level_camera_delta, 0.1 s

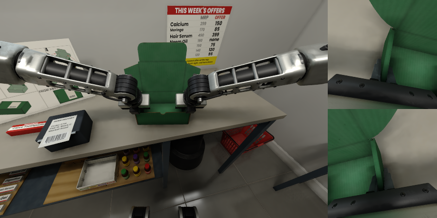R 100 340 386, 0 85 53, 100 0 1, 10. L -110 341 380, -1 85 52, 100 0 2, 9. Base. Head 0 42. Camera 365, 0 67 75, 100 0 0

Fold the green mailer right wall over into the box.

R500499501501500500520 L500498503503500500521 B500500500
